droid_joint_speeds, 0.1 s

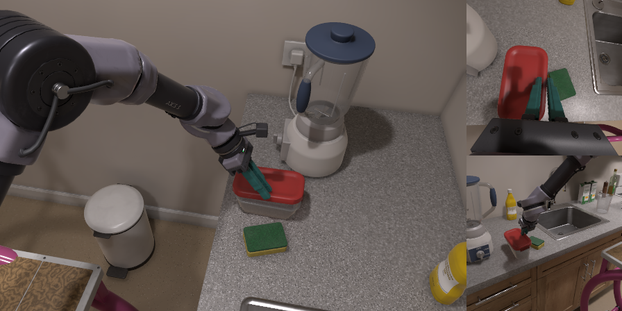R joints -64 43 -1 96 -67 52 -89, 636 422 110, 58 -12 -80, -5 -99 11, 11. Camera 647 -108 830, -11 65 -75, 98 17 1

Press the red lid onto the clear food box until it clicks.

[-0.01, 0.06, -0.01, 0.00, -0.02, -0.04, 0.07, 1.00]
